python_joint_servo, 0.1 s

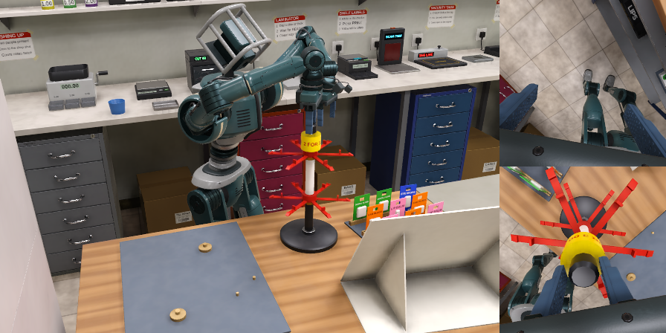R joints 127 37 -101 75 -64 109 -155, 487 -233 397, -1 1 -100, 25 -97 -1, 42. L joints -20 126 31 129 -59 74 -129, 328 257 244, 0 0 -100, 0 -100 0, 110. Torso joints 489. Base. Camera 1074 -1483 907, -49 76 -42, 85 53 -3
right.servo_j([2.217, 0.642, -1.768, 1.308, -1.109, 1.895, -2.707])
right.gripper.move(0.042)
left.servo_j([-0.345, 2.205, 0.546, 2.255, -1.027, 1.296, -2.252])
left.gripper.move(0.110)
torso.move(0.489)
base.move(0.000, 0.000, 0.000)

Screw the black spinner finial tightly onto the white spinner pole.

right.servo_j([2.219, 0.642, -1.769, 1.314, -1.114, 1.893, -2.705])
right.gripper.move(0.002)
